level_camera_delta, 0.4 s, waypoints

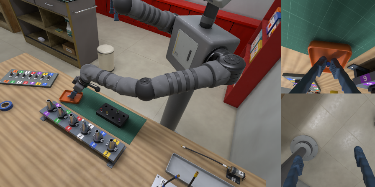R -145 409 1166, 0 100 0, -35 0 93, 124. L -343 728 671, -54 83 10, -18 0 -98, 9. Camera 762, 7 71 71, 99 -10 0

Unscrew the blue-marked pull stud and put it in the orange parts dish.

R500500500 L502506499501499500491
